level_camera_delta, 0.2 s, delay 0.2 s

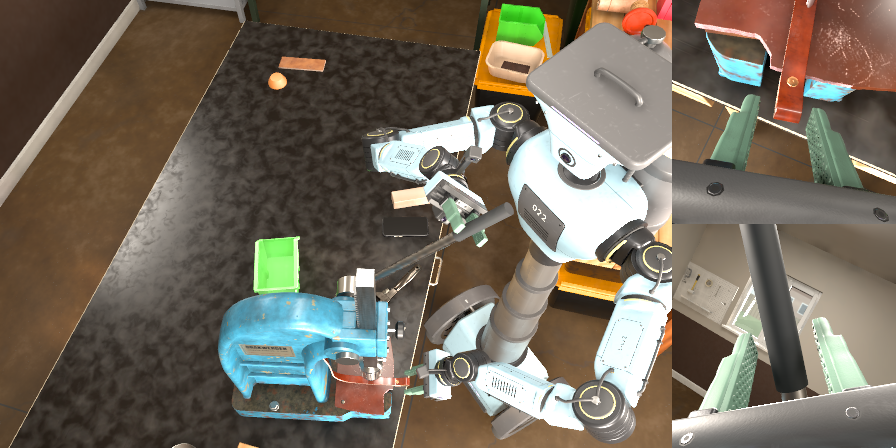R 167 843 507, 11 -34 -94, -75 -64 15, 45. L 81 1446 427, -64 77 6, 7 -1 100, 38. Camera 1537, -6 84 53, 100 8 0

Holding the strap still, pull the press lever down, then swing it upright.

R501495484500500500500 L492510501500500500500
